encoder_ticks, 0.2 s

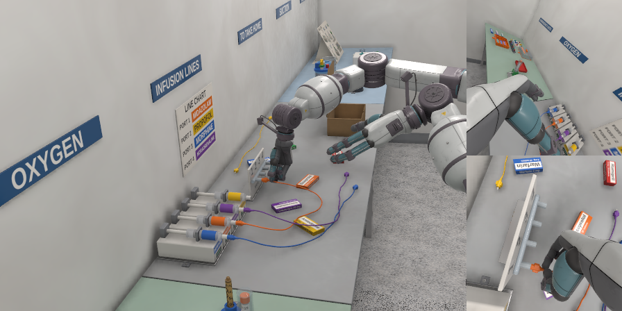R joints 126 34 -107 81 -83 70 -17, 881 -115 74, 35 60 -72, -30 -65 -70, 0, tips 19 48 133, 28 65 136, 9 55 83. L joints 83 64 -27 144 43 -98 143, 637 268 381, 75 -49 -44, -46 -87 18, 119, tips 21 13 152, 30 -130 154, 6 -130 154. Torso joints 411. Base. Camera 720 1641 907, 15 -91 -38, -99 -14 -7
3482,2431,830,2972,1105,2846,1860,0,19,48,133,28,65,136,9,55,83,2995,2781,1739,3681,2535,938,3678,119,21,13,152,30,-130,154,6,-130,154,411,0,0,2048

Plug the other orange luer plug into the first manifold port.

3465,2446,850,2960,1125,2822,1832,1,24,52,132,29,60,134,9,55,83,2997,2778,1736,3679,2533,937,3677,119,21,13,152,30,-130,154,6,-130,154,411,0,0,2048
